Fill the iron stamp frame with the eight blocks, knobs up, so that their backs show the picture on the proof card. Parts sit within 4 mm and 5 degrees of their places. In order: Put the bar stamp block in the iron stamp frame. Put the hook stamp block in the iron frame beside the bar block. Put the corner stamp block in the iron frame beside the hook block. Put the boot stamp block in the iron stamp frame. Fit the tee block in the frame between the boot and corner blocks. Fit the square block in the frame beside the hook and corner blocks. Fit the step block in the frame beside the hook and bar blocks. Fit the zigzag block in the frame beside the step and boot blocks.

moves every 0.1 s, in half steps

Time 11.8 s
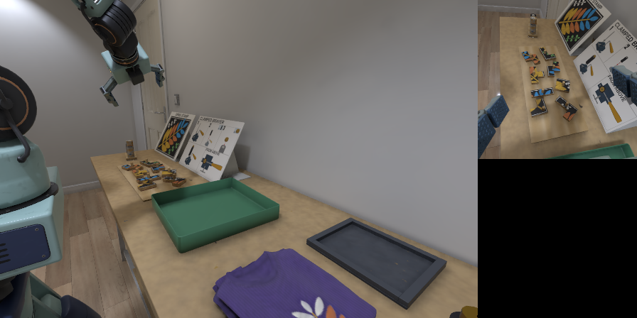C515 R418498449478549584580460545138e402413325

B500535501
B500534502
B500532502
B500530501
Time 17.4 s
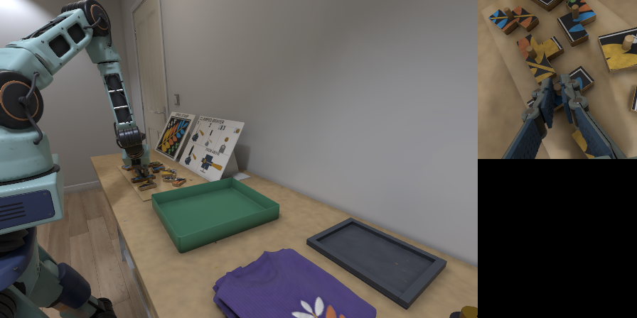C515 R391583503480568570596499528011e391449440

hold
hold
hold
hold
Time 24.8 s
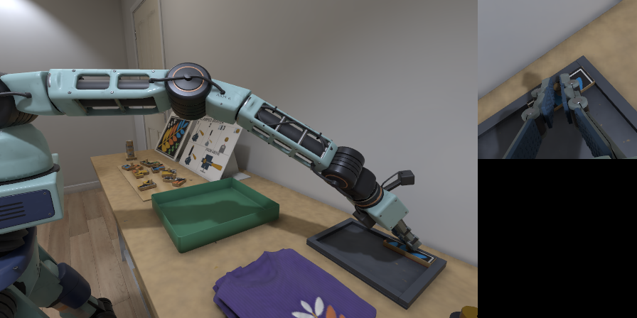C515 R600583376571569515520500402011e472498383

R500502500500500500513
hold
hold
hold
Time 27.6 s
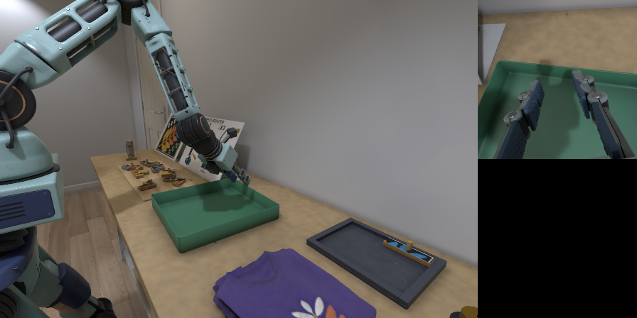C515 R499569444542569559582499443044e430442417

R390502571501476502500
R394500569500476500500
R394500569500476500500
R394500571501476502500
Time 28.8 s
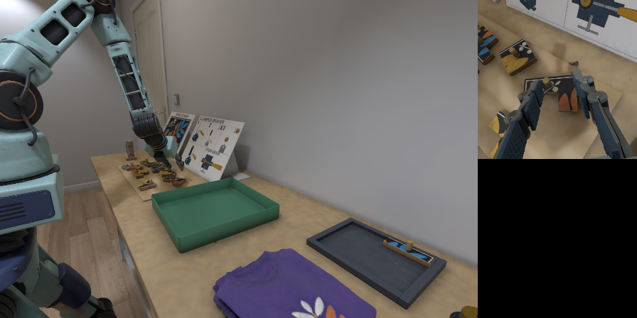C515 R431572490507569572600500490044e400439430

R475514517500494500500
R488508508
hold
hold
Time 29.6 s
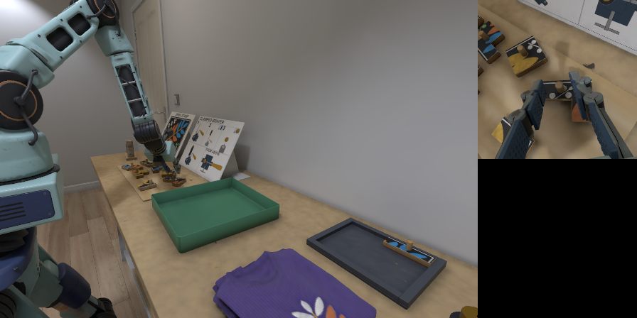C515 R427578497504569572600500494031e400444435

R502532519500500500500
R500522509
R500514504
hold
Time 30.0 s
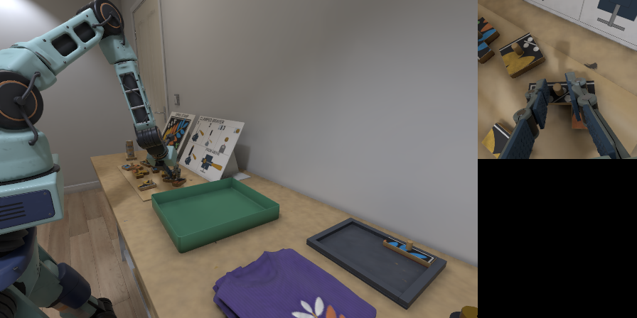C515 R428582498504569572600500494027e401449439

hold
R500500500500500500473
hold
hold
hold
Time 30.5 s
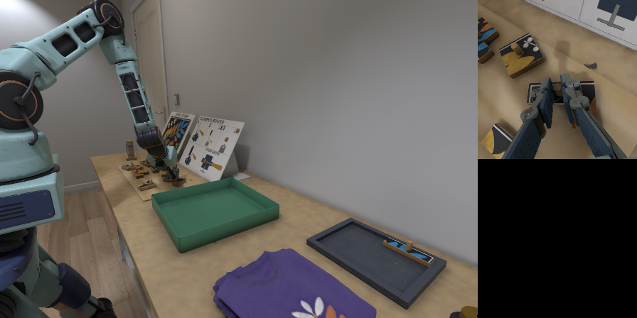C515 R428583499504569572600500494012e401449439

hold
hold
hold
hold
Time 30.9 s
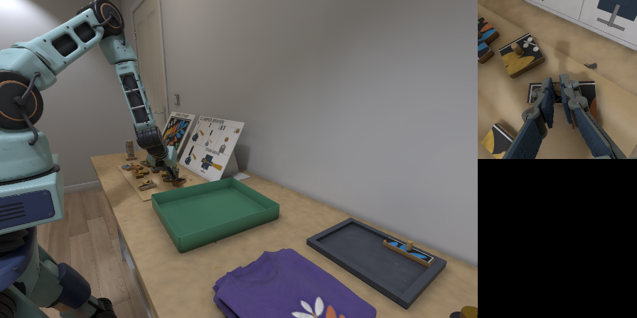C515 R428583499504569572600500494011e401449439

R499482498
R501462497
R514446491500502500500
R530440483500504500500
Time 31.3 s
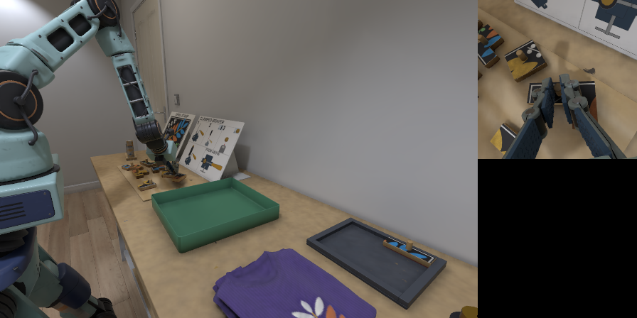C515 R428577498505569572600500493011e400443434

R555448467500506500500
R578460451500510500500
R597476439501512502500
R608486434500514500500
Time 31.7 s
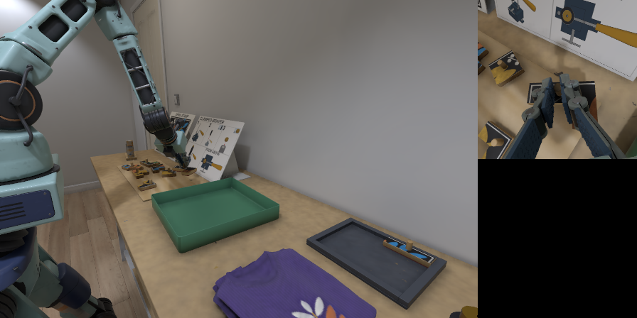C515 R442567489509569572599500487011e407436424

R613494430500514500500e550504480
R613496430502514499500
R613500430500514500500
R614502429500516500500
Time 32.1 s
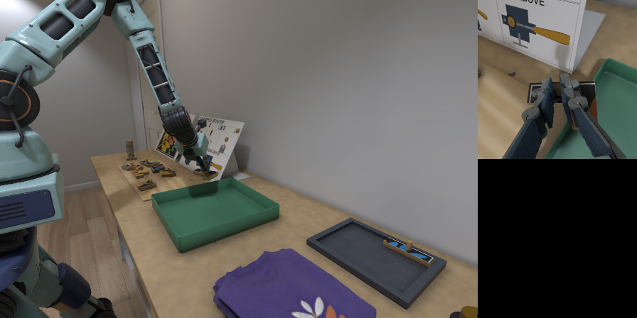C515 R469566472517569570597500476011e419437419

R614500429499516498500
R611500431499514498500
R611500431500514500500e550522480
R614498429500516500500e550526480
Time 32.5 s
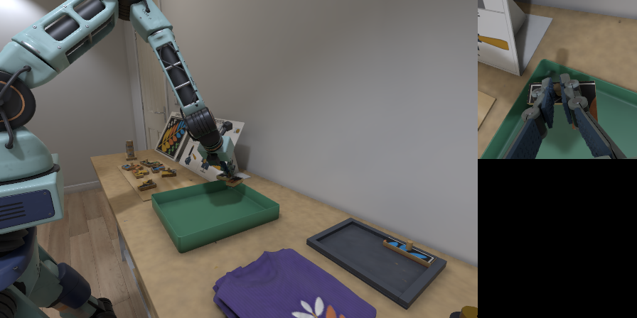C515 R493566456524569568594500466011e431441414

R614500429499516498500e551528477
R613500430501514497500e552530475
R614498429501516497500e552534475
R616498428499516498500e550536474
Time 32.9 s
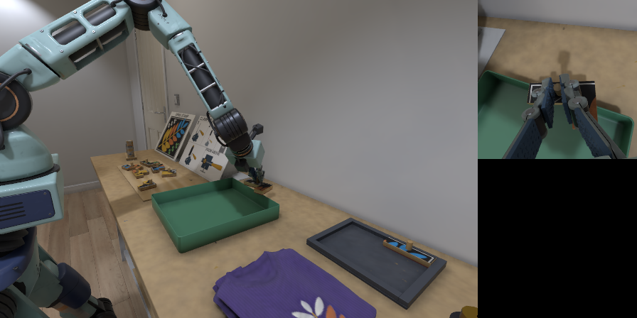C515 R518566440532569565590500456011e443448409

R613498430499516498500e549540472
R614500427499516498500e550544469
R612500428500516500500e550546467
R614498429502516499500e550552465
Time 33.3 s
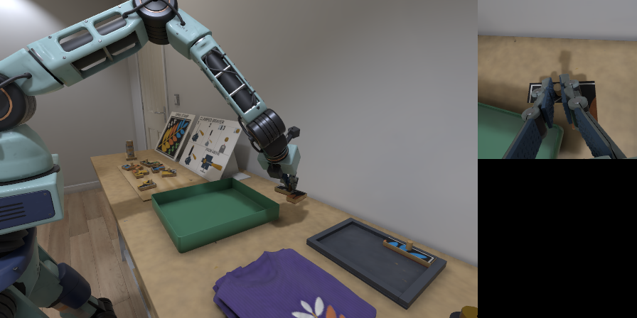C515 R543566425538570561585500447011e454458402

R616498428501516497500e548556461
R614500429500516496500e546560458
R616504428499516498500e548570452
R611510431499514498500e545580447
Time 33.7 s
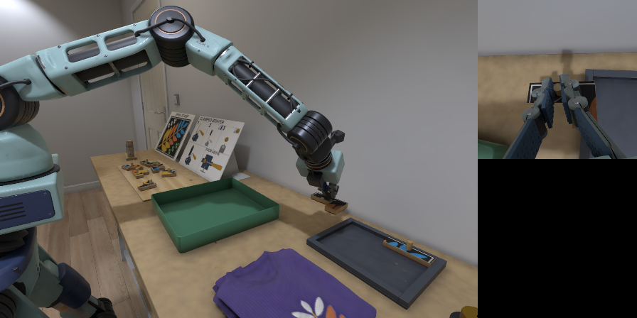C515 R567566409544570557579501438011e464472392

R599516439501514497500e538582446
R578522451502512495500e530578452
R555526467500510496500e520564464
R533532482
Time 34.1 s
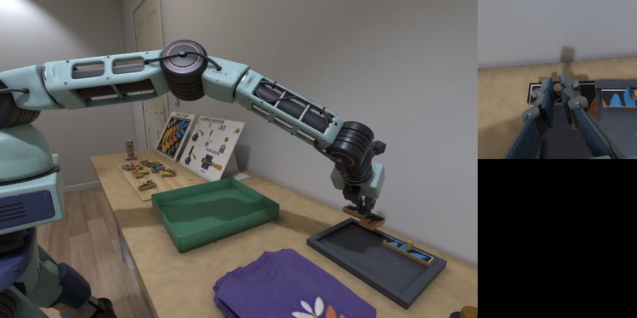C515 R584571398548570553574500432011e471489381

R517532494
R506528499
R500518500
hold
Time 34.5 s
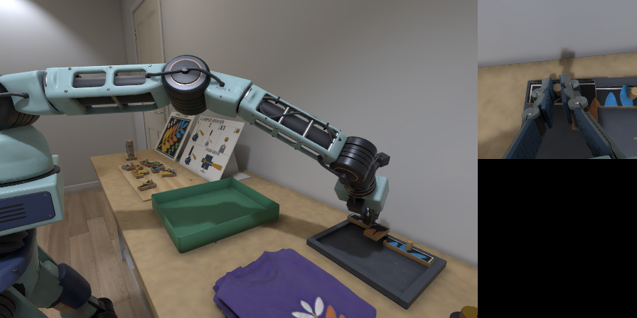C515 R586577397550569553573500432011e472495379

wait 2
R500500500
R499502498
R499506498
R499510498
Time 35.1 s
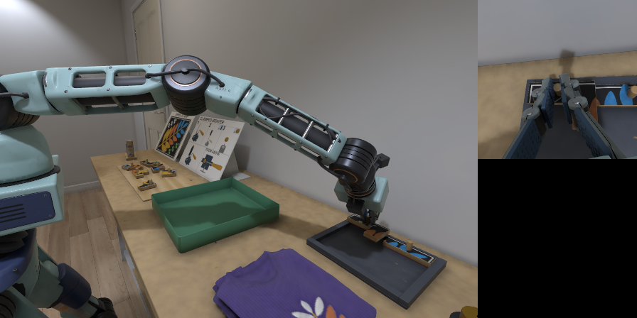C515 R586578396550569553573500432011e472495378

R500510500
R500510500
R500512500
R500512500
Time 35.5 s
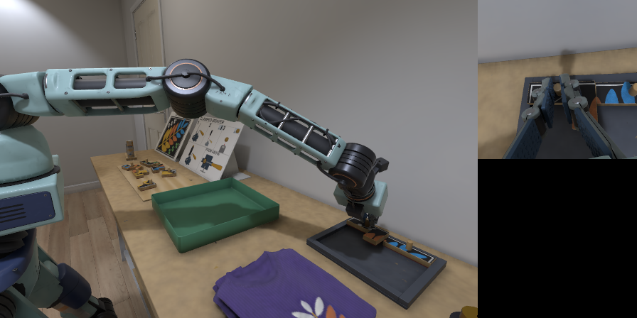C515 R586580396550569553573500432011e473497378

R503512501
R503510501
R503508501
R502504499
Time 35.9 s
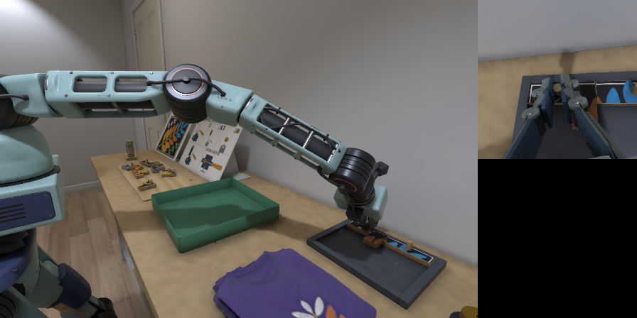C515 R587583397549569553573500432011e473499377

R500504500
hold
hold
hold
hold
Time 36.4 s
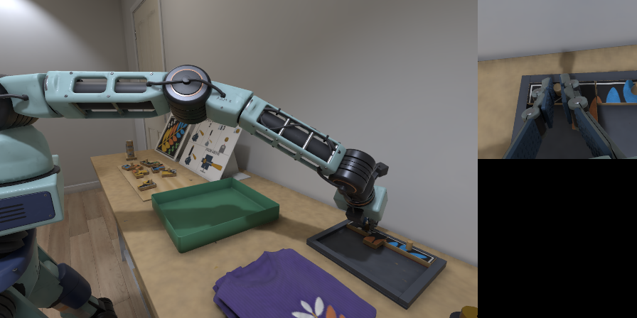C515 R587583397550569553573500432011e473500377

R500500500501500502513
hold
R502502499500500500500
hold
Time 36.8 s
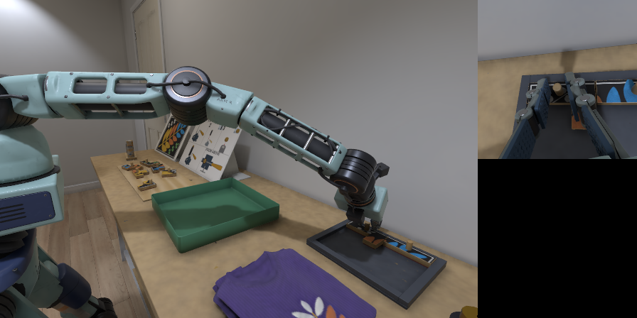C515 R587583397549569553573500432024e473500377

R500500500
hold
R500492500
R500478500
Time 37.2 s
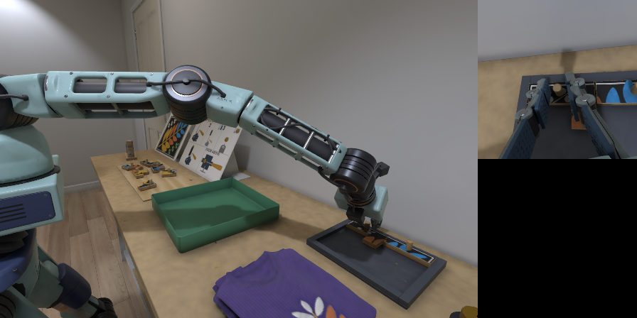C515 R587582397549569553573500432024e473500377

R493462503500498500500
R480450510498494501500
R461452521498488501520
R434462534498480501500e485430538
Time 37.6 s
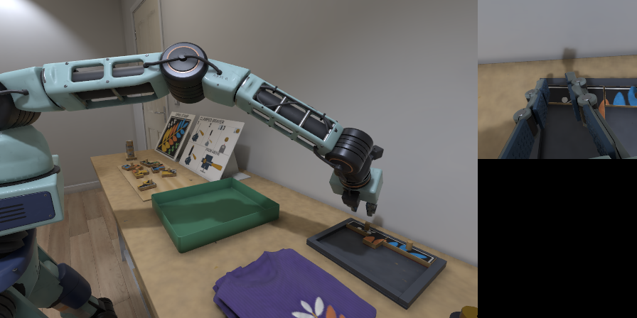C515 R581572400546569555577500436032e471489380

R408474545497472504500e478430546
R393480554497466504500e474432544
R384490559497464504500e473440540
R382496559497462504500e472448538
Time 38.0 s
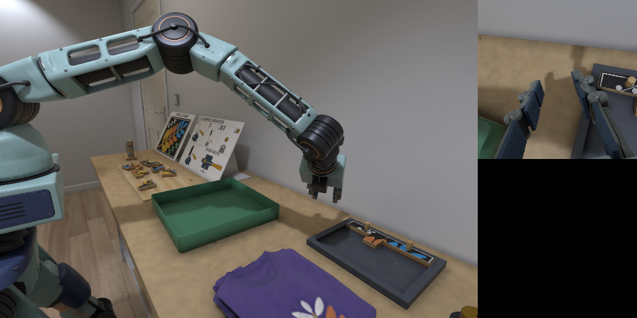C515 R558569411532571563590499456044e466473390

R383502557497462504500e473458535
R381502558497462504500e470460535
R379500558497462504500e468462535
R379500558495462504500
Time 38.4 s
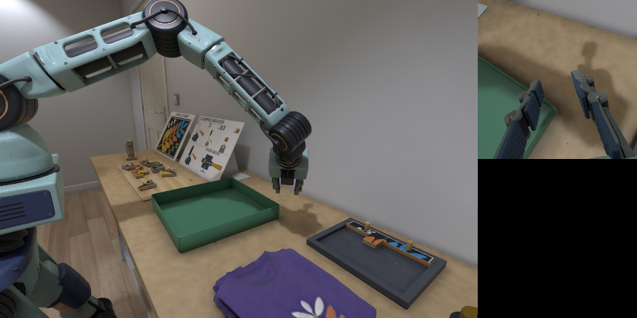C515 R533569423513573567598499481044e459464398

R383502557495462503500
R385502556496462502500
R384502554497462504500e465474537
R384502554496462502500e461476539
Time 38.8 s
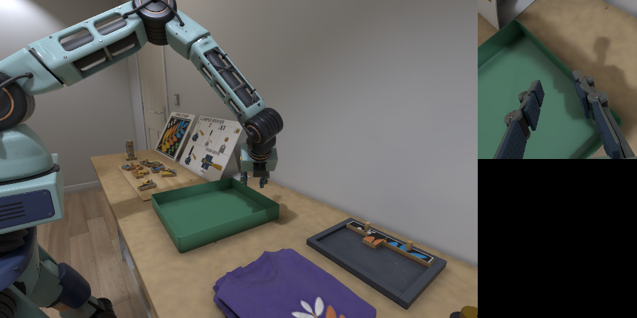C515 R508569435495575566600499508044e451456406

R383502557496462502500e458476538
R383500557496462502500e457476534
R384500554496464502500e455476535
R382500555496462502500e452478534
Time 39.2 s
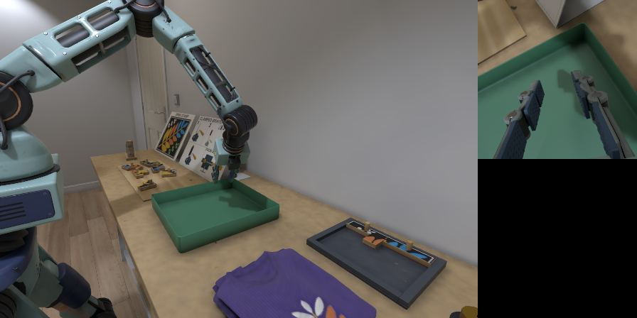C515 R483569447478576561594500534044e441450413

R386500553497464499500e451480533
R384502554497464499500
R385500556497464499500
R384500554496462500500
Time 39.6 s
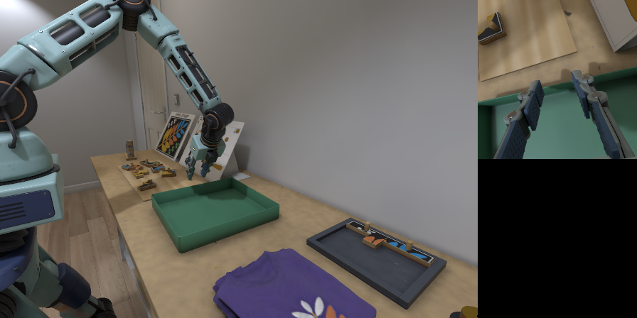C515 R458569459464578551581500558044e430445420

R386500553497464499500
R388500552497466499500e443490530
R386500553497464499500e442494532
R388504552497464499500e445498529
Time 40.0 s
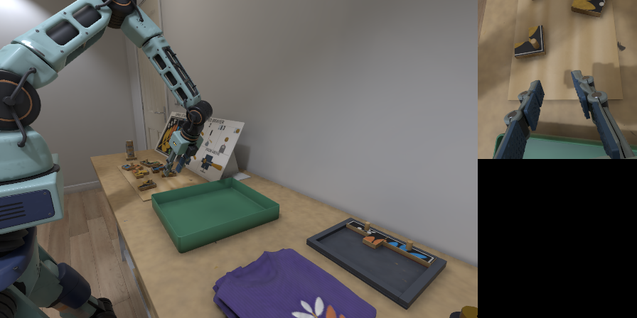C515 R433569471453580538563500577044e417442426

R395508549499466498500e451502528
R408514545499472498500e458508527
R433518532499480498500
R457518521500486500500
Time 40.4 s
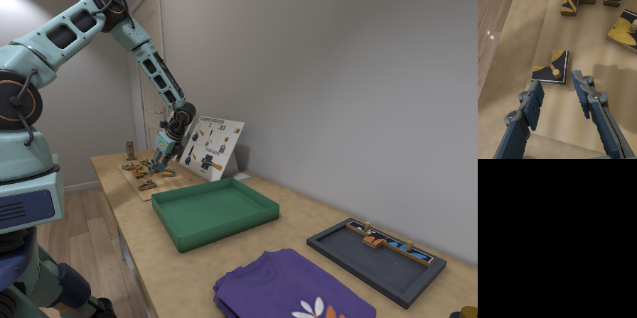C515 R416572479448581528548500587044e408444432

R475512512500492500500
hold
hold
hold
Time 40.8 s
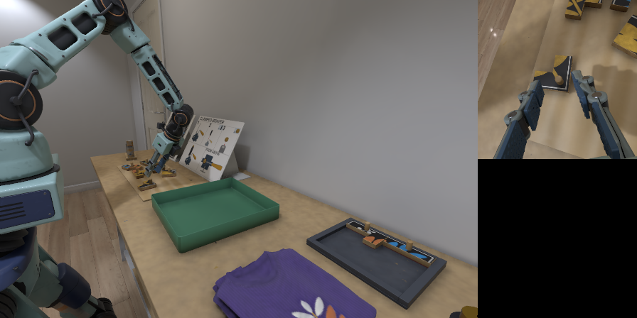C515 R413573481447581526545500589044e407445433

hold
R489516505500500500492
R478534510500500500483
R477538511
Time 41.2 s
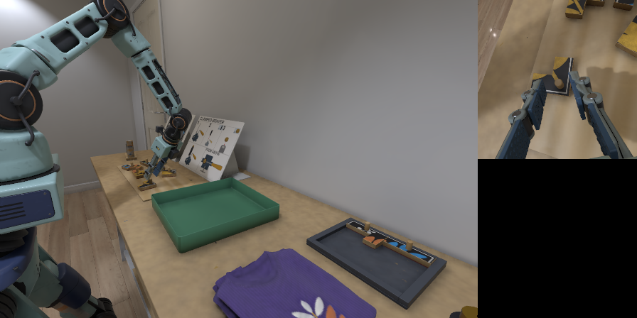C515 R411577482447581526545501589036e407447435

R484532508
R491522504
R497514504
hold
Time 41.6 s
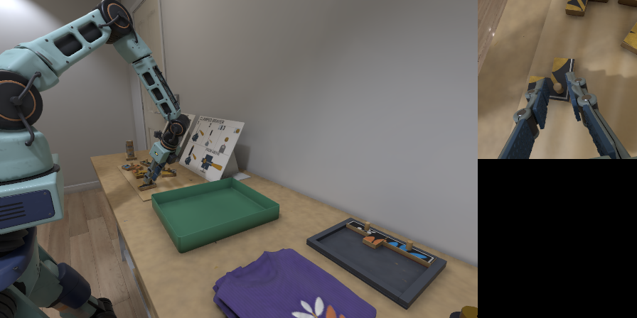C515 R408582483447581526545501589027e408450438

R500502500
R500500500502500499473
hold
hold
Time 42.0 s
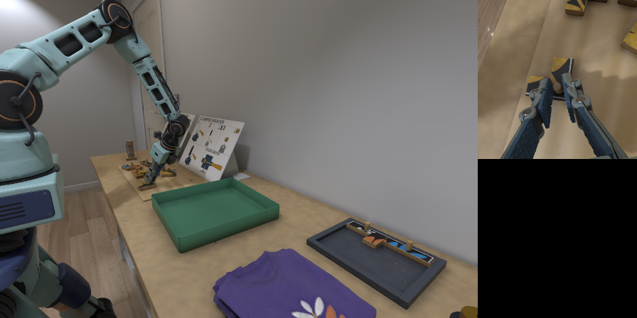C515 R408583483447581527545500589012e408451438

hold
hold
hold
hold
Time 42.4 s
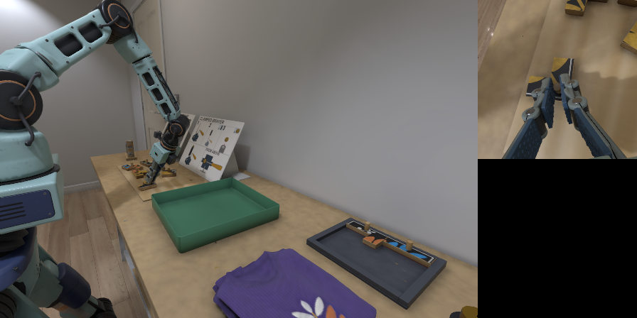C515 R408583483448581527545500589011e408450438

hold
R500482500
R501462497500502500500
R511444490500508500500
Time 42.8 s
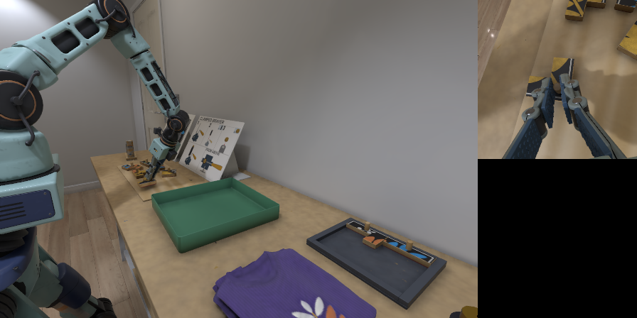C515 R409579483448581527546499589011e407447436

R527440482499518503500e490454465
R553448468499534503500
R577462452501550502500
R596476438500562500500
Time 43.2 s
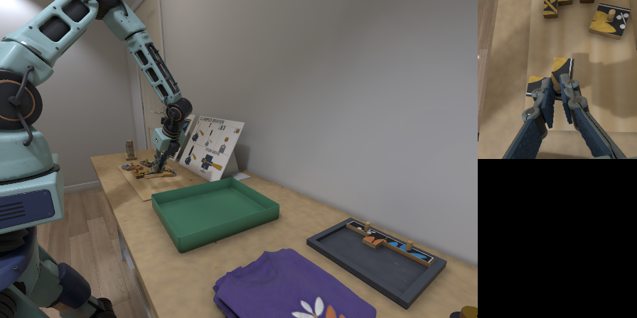C515 R422567474458580543571500570011e408437426

R609484432500570500500
R611494431498570501500e523480460
R610500429498572501500e521488470
R610502429499572498500e520488473
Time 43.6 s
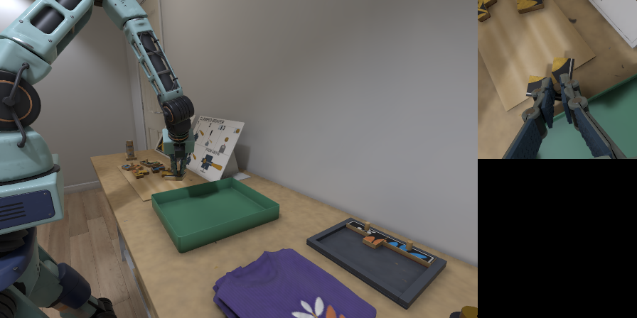C515 R447566459486580558597500523011e413432416

R614500427499574498500e519490475
R612500428498572501500
R612500428498572501500
R612500428499574498500
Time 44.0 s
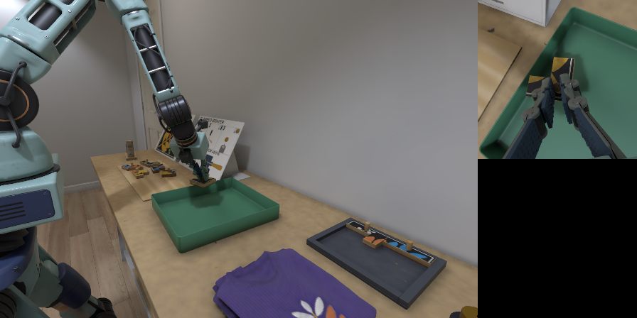C515 R471566443518580557595501469011e418431412

R614502427499574498500
R612502428497572499500
R614500427497574499500e506512513
R611500426497574499500
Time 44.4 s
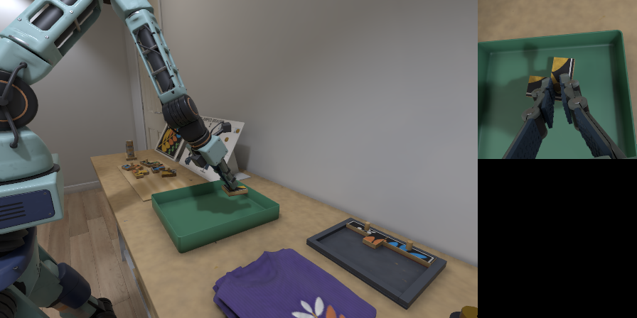C515 R495566426544581539565501424011e421433411

R612500428499574498500
R615498426499574498500
R614498427497574499500
R612498428497574499500
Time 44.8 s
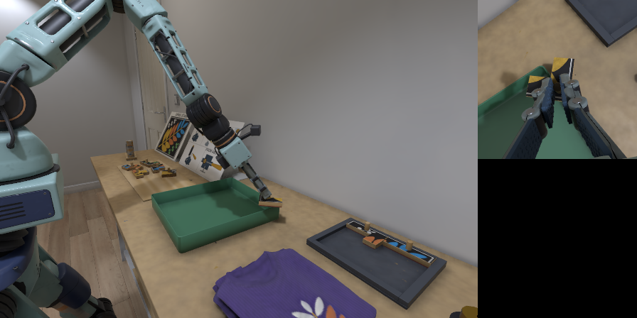C515 R520566409558581509515500401011e427437412

R608500430499572498500
R608504430499572498500
R609508432499570498500e576556479
R598516441499562498500e577560471
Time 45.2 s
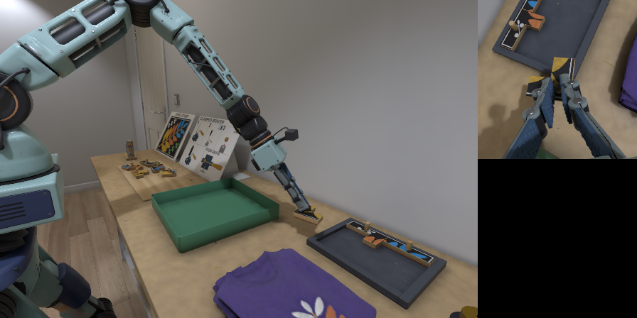C515 R543567393554581478462500407011e441446408

R579522453498550496500e569562473
R555528467498534496500e553556481
R533530482499518498500e537544489
R517530494499508498500e521534498
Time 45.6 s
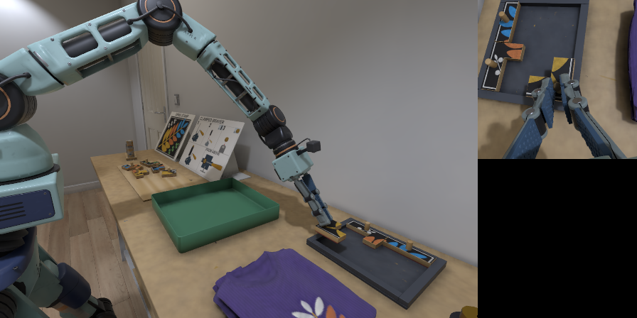C515 R553574386548581465442500419011e453458403

R504528500
R501518502
hold
R501500502
hold
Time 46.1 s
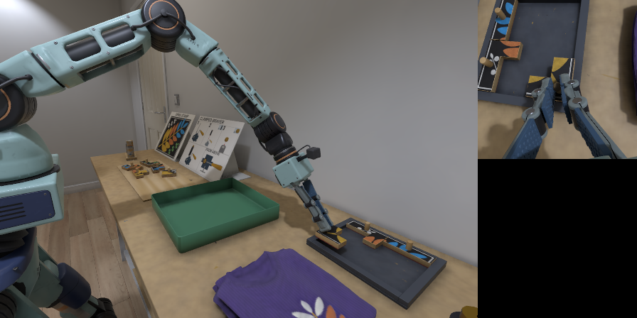C515 R553577387548580465442500419011e455461404

hold
R505500502
R510502502
R510504502
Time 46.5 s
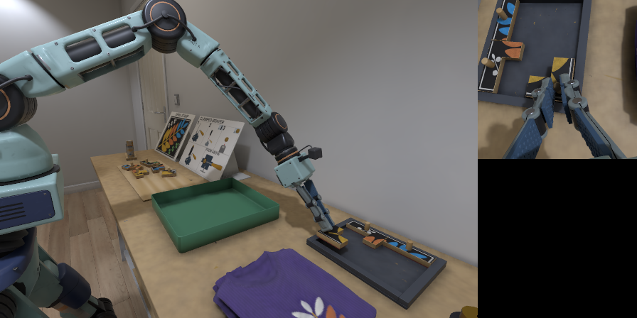C515 R554577387548580465442500419011e455462403

R505508502502500499500
R500510500
R499512498
R500512500
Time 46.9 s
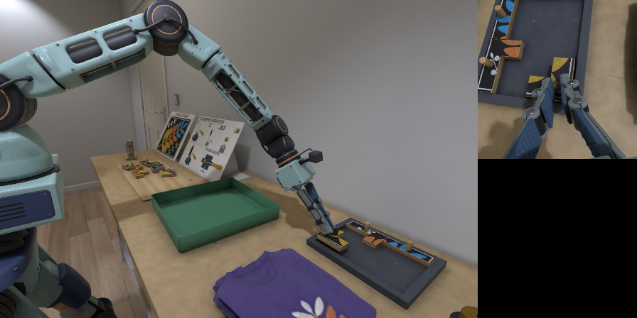C515 R555580387549580466442501419011e456463403

R500510500
R498510501
R496510502
R496510500
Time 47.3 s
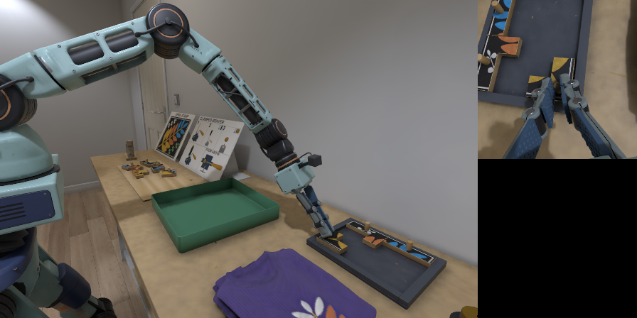C515 R555582387549580466442501419011e456465404

R496508500
hold
R501502502
hold
hold
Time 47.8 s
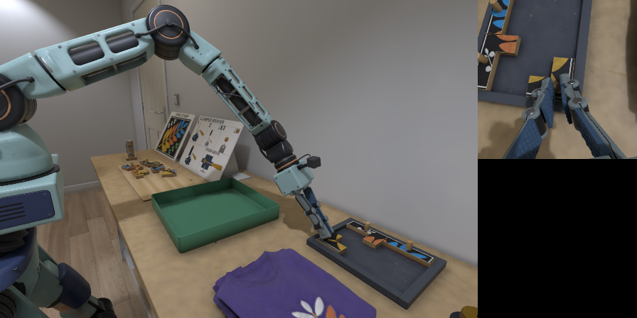C515 R554583387549580466442501419011e456465405

R500502500501500502513
hold
hold
hold
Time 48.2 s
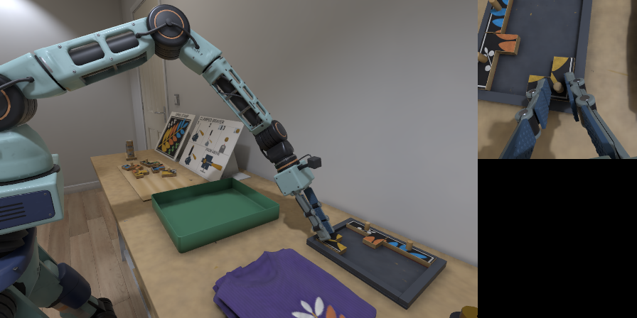C515 R554583387548581466442501419024e457465404

R500498500
R500486500
R498472501
R490458507499498498500
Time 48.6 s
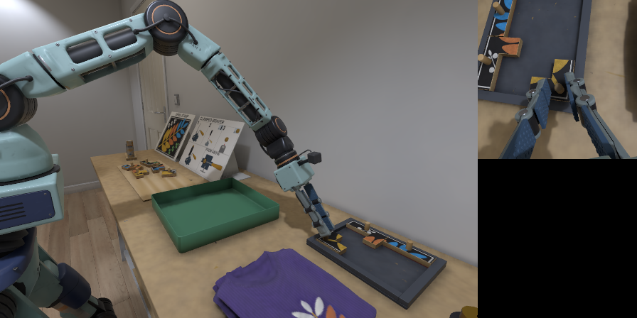C515 R554580387548581466442501419024e456463404

R480450519499496498520
R458454538497490499500
R438466555497486499500
R421480572499482498500
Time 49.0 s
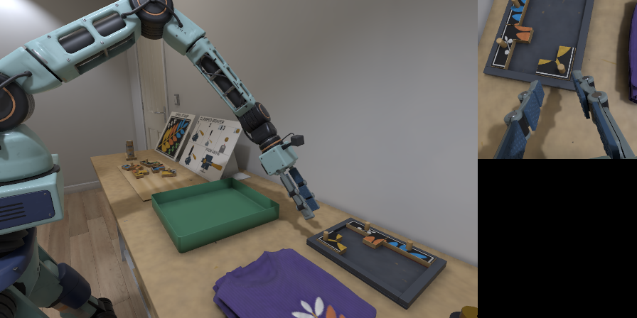C515 R544570397552580470449501414044e447453408

R410488584499478498500e418464569
R406494586497478499500
R404498586496478497500
R407502583496478497500
